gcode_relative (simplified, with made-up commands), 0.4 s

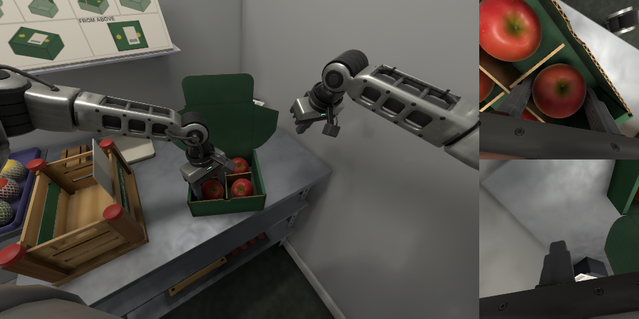R 587 -64 173, 35 17 -92, -46 89 -2, 0. L 398 164 53, -7 -10 -99, -84 54 0, 68. Base. Head 13 46. Camera 119 18 497, 68 15 -72, 22 -98 0

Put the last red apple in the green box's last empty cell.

T1 G91 G1 X0.0 Y0.0 Z0.0 A0.0 B0.0 C0.0 S3.6
T2 G91 G1 X0.7 Y0.1 Z-3.4 A0.0 B0.0 C0.0 S64.5
